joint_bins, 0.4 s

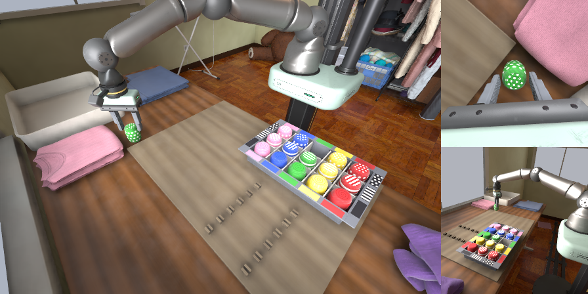R joints 29 72 36 45 -36 72 -47, 725 -198 58, 0 0 -100, 70 -71 0, 50. Torso joints 504. Camera 862 387 450, -49 -53 -69, -73 69 -1

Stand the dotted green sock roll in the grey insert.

128 126 128 128 129 130 128 72 128
